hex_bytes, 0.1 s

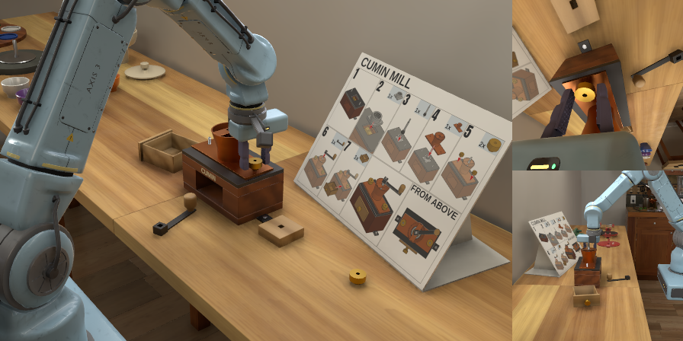R -13 557 1127, 0 100 1, -84 0 -54, 35. Base. Camera 672, 0 45 89, 100 -1 0

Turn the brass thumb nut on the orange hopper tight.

82D8017FF7F080055C8EE800800800
